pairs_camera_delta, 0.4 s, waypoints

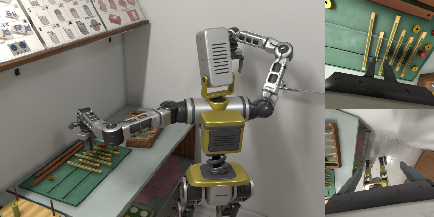R 376 -214 1702, 1 91 42, 100 -4 6, 110. L -381 216 1578, 1 91 42, 39 -39 83, 21. Base. Camera 960, -1 -91 -42

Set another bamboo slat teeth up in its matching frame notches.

R: position x=+0 y=-1 z=+0 | L: position x=-27 y=+49 z=-22 rotation rx=-0.1 ry=+0.9 rz=+0.8
